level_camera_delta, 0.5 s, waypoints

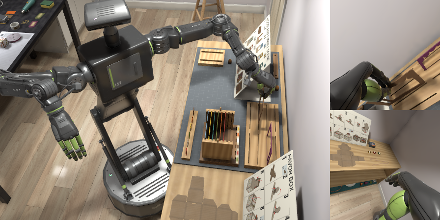R -386 949 721, 0 100 0, 54 0 -84, 96, tips 15 -12 123, 21 106 124, 4 106 125, -13 107 122, -28 104 102. L 383 1139 1102, 3 100 9, -97 1 23, 0, tips 15 -39 125, 24 -52 126, 6 -53 126, -9 -41 60, -21 -40 54. Base. Camera 1332, -5 74 67, 100 7 0

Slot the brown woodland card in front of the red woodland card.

R499500500500500500500 L466401474501564500500t501492498i499504499m500502499r499499499l500500499 B500500500
